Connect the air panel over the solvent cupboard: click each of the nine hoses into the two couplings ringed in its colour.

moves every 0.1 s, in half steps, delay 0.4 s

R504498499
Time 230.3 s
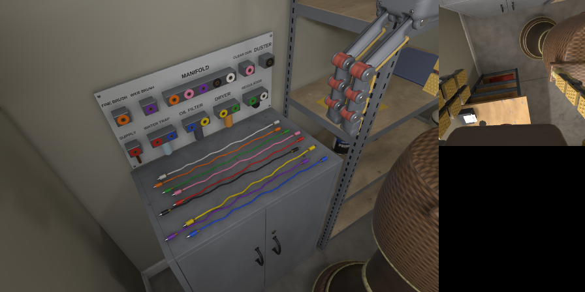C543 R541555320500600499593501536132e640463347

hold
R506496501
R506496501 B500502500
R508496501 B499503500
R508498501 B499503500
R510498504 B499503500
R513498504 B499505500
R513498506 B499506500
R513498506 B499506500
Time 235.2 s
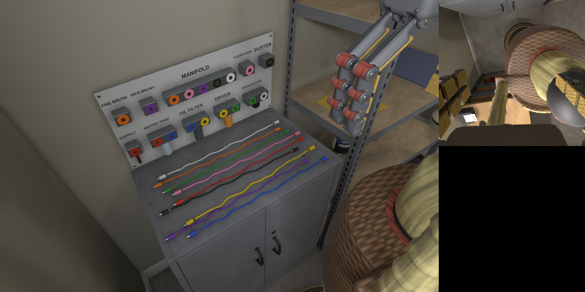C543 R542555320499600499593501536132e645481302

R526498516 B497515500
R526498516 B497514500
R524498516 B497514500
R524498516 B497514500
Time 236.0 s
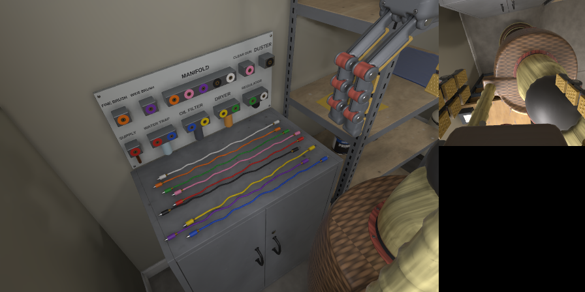C543 R542555320499600499593501536132e634488271

R518498513498500498500 B498511500
R518498513 B498510500
R516498515 B498509500
R516498513 B498509500
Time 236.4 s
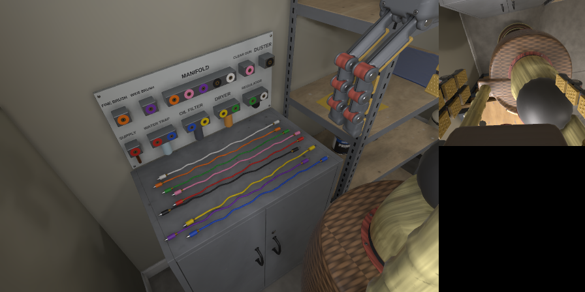C543 R542555320499600500593501536132e628490261

R516498511 B498508500
R514498511 B499507500
R512498510 B499507500
R512498510 B499506500
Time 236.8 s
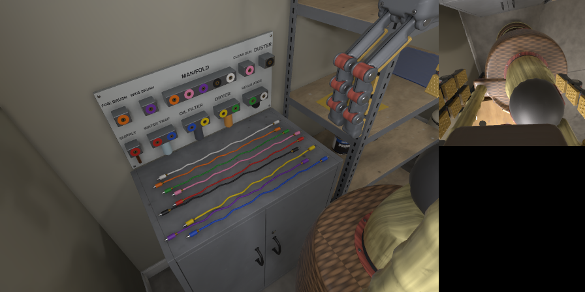C543 R541555319499600499593501536132e616490247

R511498510 B499505500
R509498508 B499504500
R507498507 B499504500
R507498505 B499503500
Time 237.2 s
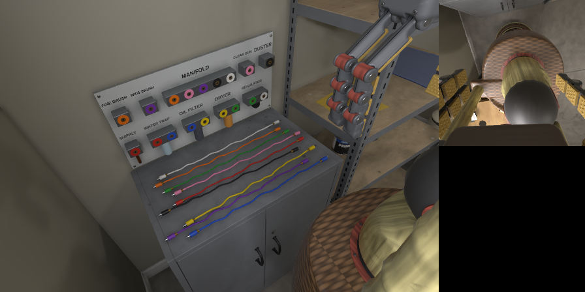C543 R542555319499600499593501536132e608491241

R507498505 B499503500
hold
hold
hold
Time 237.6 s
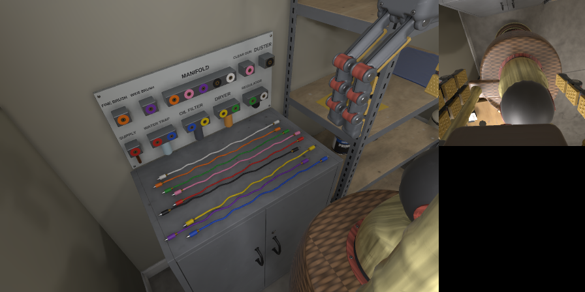C543 R541555319500600499593501536132e604491237

hold
R502504512
R500512524500500500460
R499526542500502500460
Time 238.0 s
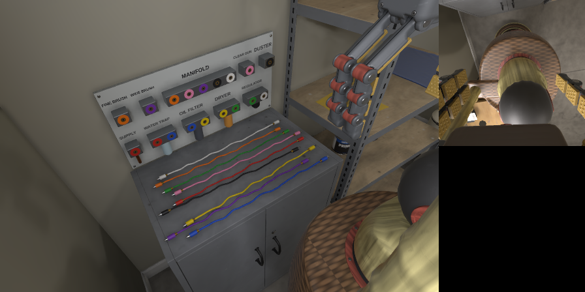C543 R541555319500600499593500536132e603491236

R500536561502502500460
R499546577502502500500
R499554589504502501500
R503558594504504501460
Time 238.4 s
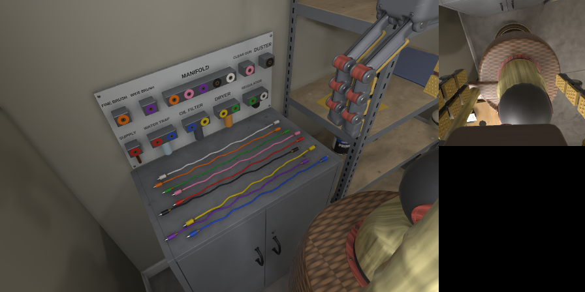C543 R542557322500600499593501536132e596488236

R505556594506502501460
R503556592506502501460
R503556590506502501460
R503556590506502501460
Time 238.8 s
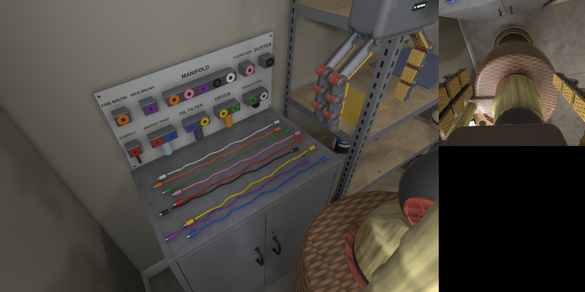C543 R541568338499600499594501534119e577477246

R501554589506502501460
R501554589506502501460
R501554589506504501460e472494609
R503556590506504501464
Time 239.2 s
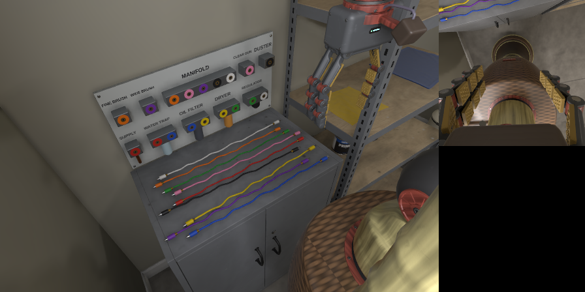C543 R542580358499600501595501532082e566469268

R504556588506502501500
R504554588506502501500
R502554587506502501500
R502554587506502501500
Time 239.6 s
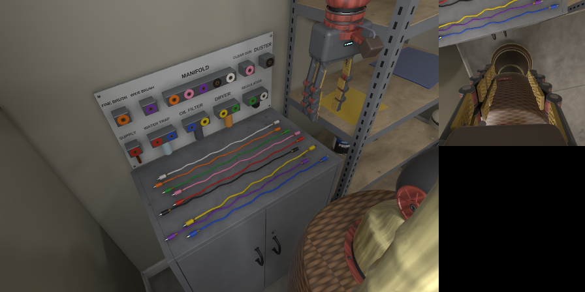C543 R542593377498600502596501530046e560467292

R501554589506502501500
R501556589506504501500
R500554587
R499548579
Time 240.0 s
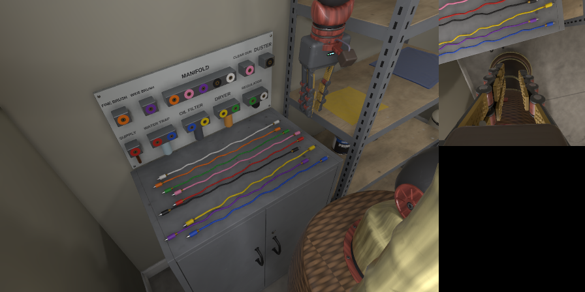C543 R542605395498600504596501528023e556469316

R501540567504502499500
R500528547
R499516528504502501500
R500504512
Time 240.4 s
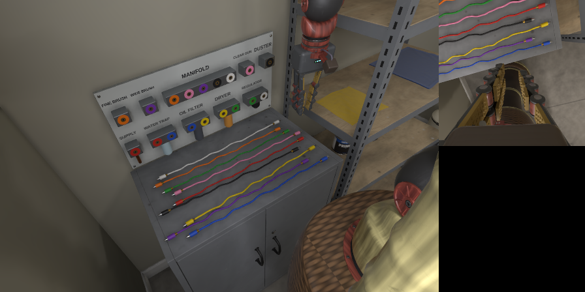C543 R542616412497600506597501526023e554475332

R500498502504500501500
hold
hold
R500496500
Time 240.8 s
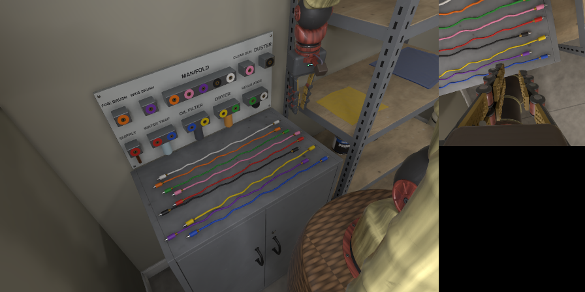C543 R543623423498600507597500525023e553480344

hold
R502494498
hold
hold
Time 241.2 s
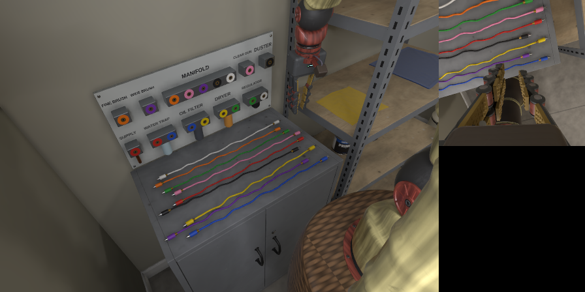C543 R542624423498600508597500525023e553480344

R500496498
hold
hold
R502502502500504500500
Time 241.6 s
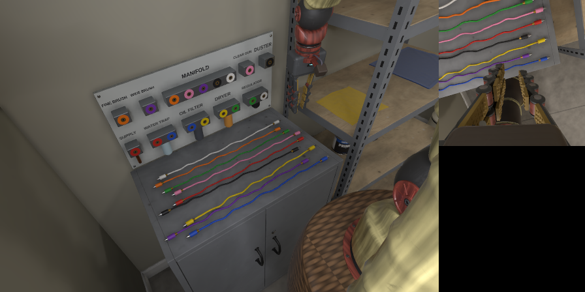C543 R543623424498600508597500525023e553480344

R502510511500510500500
R505520521502518500500
R507530532502524502500
R508540540502530502500
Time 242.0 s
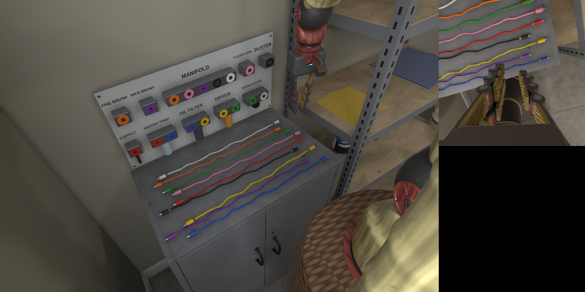C543 R542623424498600508597500525023e553480344

R508546548502536500500
R508548548504538501500
R506548548504538501500
R507546546504538501500
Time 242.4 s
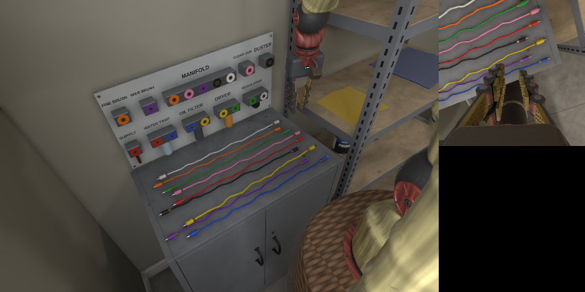C543 R543627428498600509599501513023e553483349

R509546546504538501500
R508548548504538501500
R508548548504538501500
R508548548506536501500
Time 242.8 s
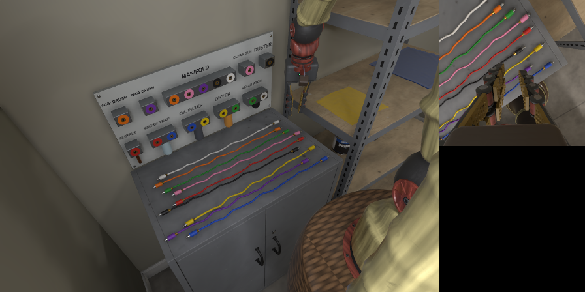C543 R544638439500599510599501487023e552491361

R508546548506536499500
R506546548504538499500
R506546548504538499500
R506546548504538501500
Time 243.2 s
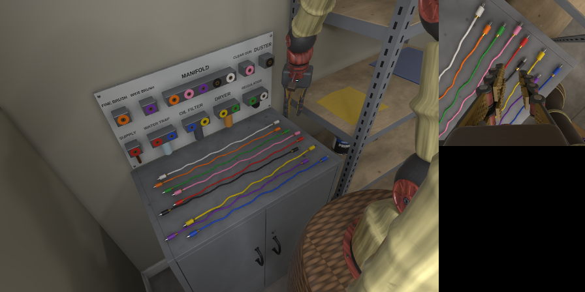C543 R546650451503599511590503457023e551504375

R506546548506536499500
R507548546504534499500
R508550540504532499500
R507546532504524499500
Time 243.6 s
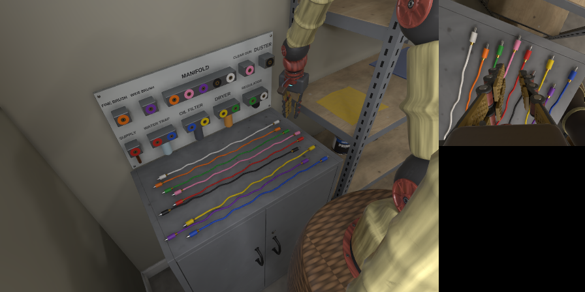C543 R548661462507599512575503434023e550515384

R507540521504516499500
R504530511502508500500
R503520505
R500506500502500500500
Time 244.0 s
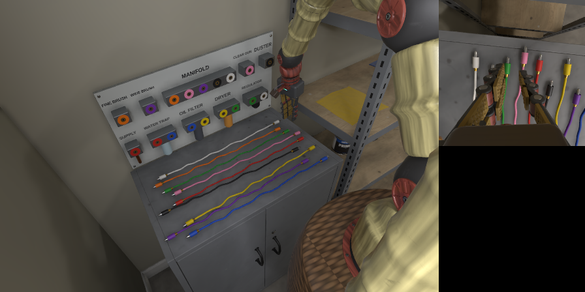C543 R549672472510599512556504418023e550528392

hold
hold
hold
R500498498
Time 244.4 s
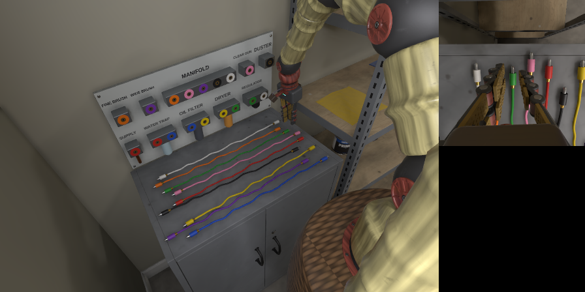C543 R550679474511599512552505415023e550533394

hold
R501498496
hold
hold
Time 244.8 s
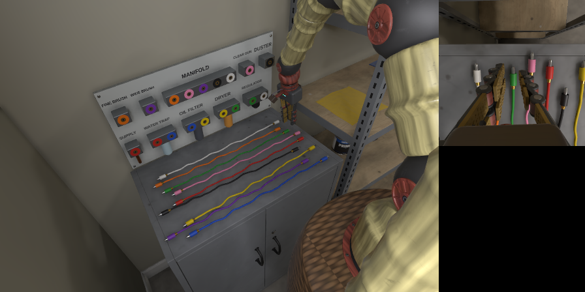C543 R550679474511599512552505415023e550533394

hold
R489506490500502500500
R478516484500504500500
R465528478500504498500
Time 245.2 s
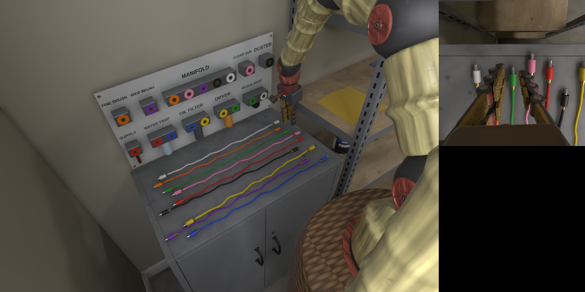C543 R550679474511599512552505415023e550533394

R461532477502504498500
R470536483502504500500
R485534491
R495526495
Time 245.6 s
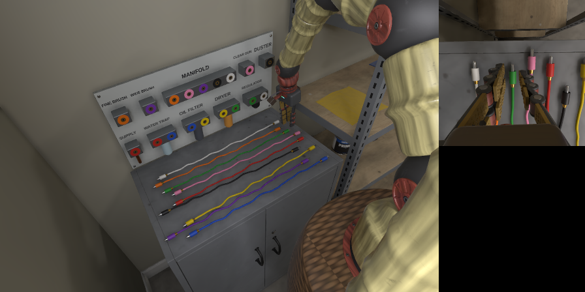C543 R548682472511599512550505414023e547535394

R501514496500500500500
R500504498
hold
R501500496500500500477
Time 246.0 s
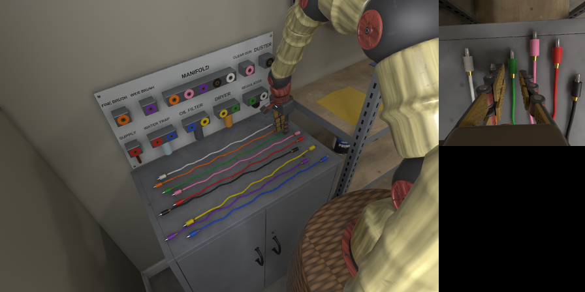C543 R542689470512599513548505413023e544539395

hold
hold
hold
hold
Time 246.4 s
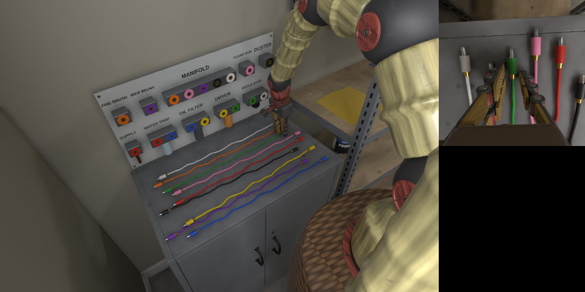C543 R542691470511599513548506413023e544541395

hold
hold
hold
hold
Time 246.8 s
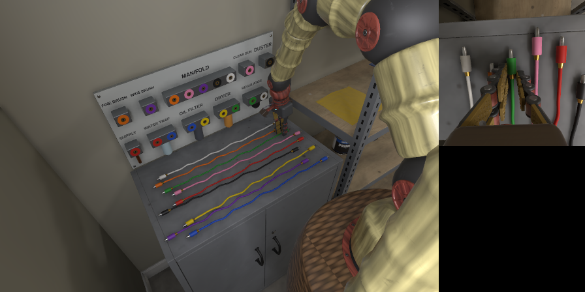C543 R542691470511599513548506413014e544541395

hold
hold
hold
R500496498
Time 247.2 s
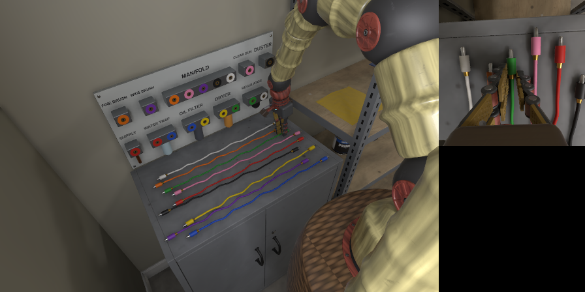C543 R542691470511599513548506413013e544541395

R500490498
R500478500
R502462502500498500500
R501440504
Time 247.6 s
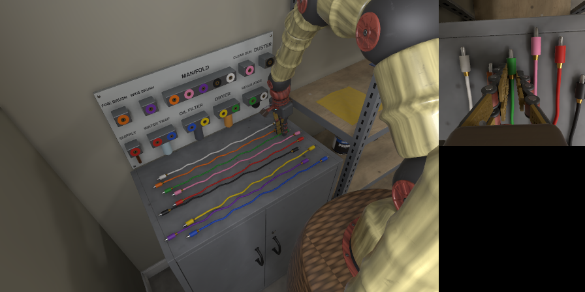C543 R542691470511599512548505413012e544541395

R503422509500496500500
R504406515500494500500
R505396519498494500500
R505390521498494500500
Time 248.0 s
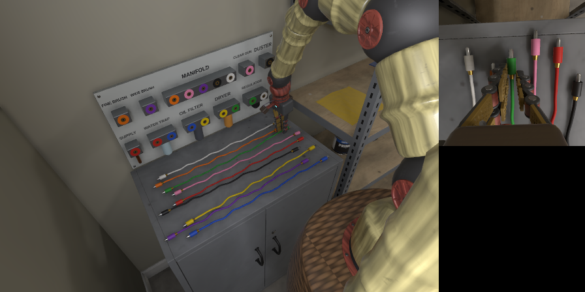C543 R542684471511599513549505413012e545536394

R504388523498492500500
R504392523500490500500
R503400521500488498500
R500420514500484498500
